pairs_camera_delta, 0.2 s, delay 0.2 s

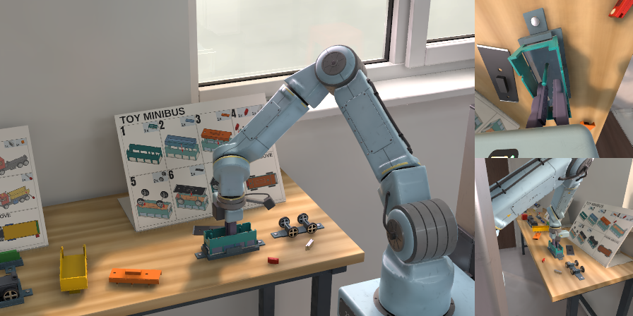R -15 189 1878, 0 90 43, 36 40 -84, 10. Camera 1016, 0 -90 -43

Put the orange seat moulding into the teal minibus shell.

position x=+0 y=-14 z=-6 grip=+1
